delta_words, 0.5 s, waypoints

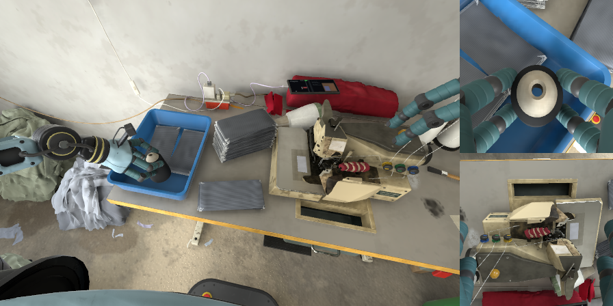R 331 242 213, 0 100 0, -98 0 20, 112, tips 19 -66 131, 19 66 131, -19 66 131, -19 -66 131. L -215 486 330, 56 77 31, 48 0 -88, 30, tips 18 23 130, 19 -23 130, -19 -24 130, -19 25 130. Camera 618, 0 80 60, 100 0 0

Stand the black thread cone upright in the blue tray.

R right 0 L down 34 tipaway 0 close 15t500492498i500514496m500515495r500483495
